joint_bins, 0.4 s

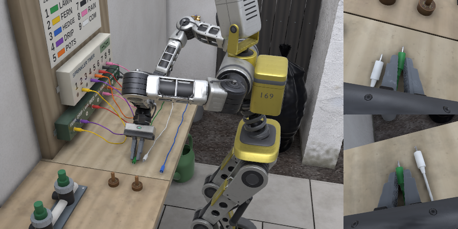R joints 95 26 -124 105 -103 102 -11, 396 -248 16, 2 -71 -71, -100 -3 0, 11. L joints 102 22 -134 108 -94 94 -4, 372 256 16, -3 71 -71, 100 5 0, 11. Torso joints 412. Base. Camera -68 1314 909, 23 -82 -53, -96 -27 0

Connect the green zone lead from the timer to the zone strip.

155 129 130 179 145 138 154 0 151 131 140 172 140 141 146 0 128 128 128 128
